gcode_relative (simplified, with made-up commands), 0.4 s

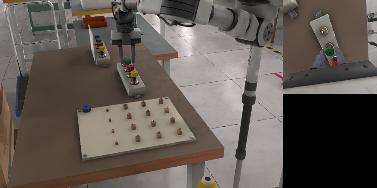R 633 -228 68, 0 0 -100, -99 16 0, 33. Base. Camera 862 936 527, -21 -86 -46, -97 25 -4

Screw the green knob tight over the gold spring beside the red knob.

G91 G1 X0.0 Y0.0 Z0.0 A0.0 B0.0 C0.0 S16.4
